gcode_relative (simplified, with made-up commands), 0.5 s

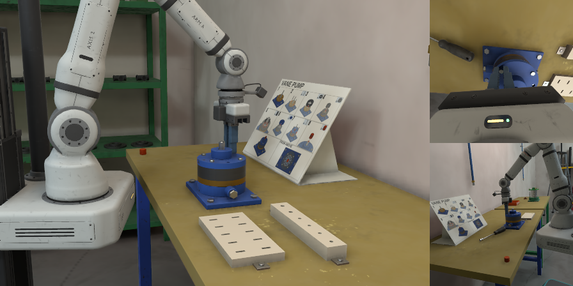R 435 104 114, 0 0 -100, 45 -89 0, 9. Base. Camera 352 -1056 368, 3 98 -20, 100 -3 0

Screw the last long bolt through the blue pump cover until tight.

G91 G1 X-0.4 Y0.7 Z1.9 A-0.3 B-0.1 C10.9 S23.7
